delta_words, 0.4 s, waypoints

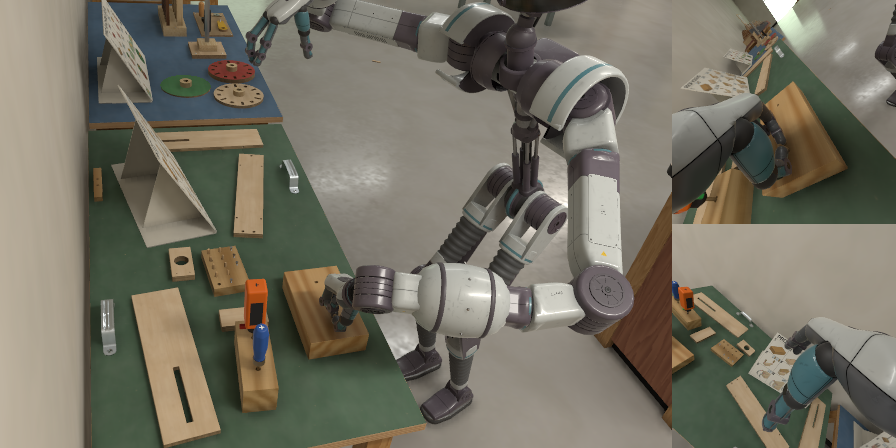R -56 597 1464, 0 100 0, -85 0 -52, 119, tips 21 -14 152, 30 130 154, 6 130 155. L 121 1024 1004, -16 99 1, 36 7 -93, 0, tips 24 -46 132, 28 -68 135, 9 -56 78. Base. Camera 1888, 8 60 80, 99 -13 0

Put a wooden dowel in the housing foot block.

R right 0 L left 1 down 7 away 1t501496498i500503498m500500500 B500500500
